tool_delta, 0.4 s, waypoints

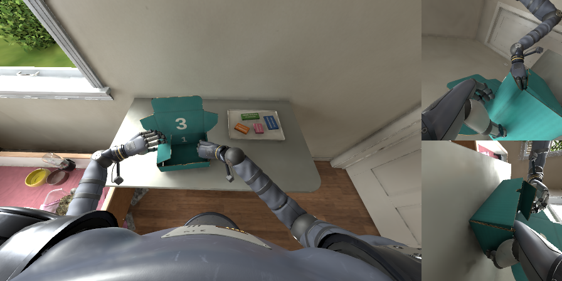R -20 605 361, -3 67 75, -100 5 -8, 4, tips 13 37 123, 20 55 123, 4 56 122, -12 56 121, -27 58 109. L -220 528 333, 63 58 52, -65 76 -6, 63, tips 16 1 125, 21 -75 125, 4 -78 125, -13 -74 122, -28 -76 109. Base. Head 5 56. Camera 1483, 0 83 56, 100 0 0

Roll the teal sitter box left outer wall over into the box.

R508501506499498499496t508533483i500487494m500495497r500498500l500500500 L497505504500489500492t499495501i500502500m500501500r500502500l500502500 E500500
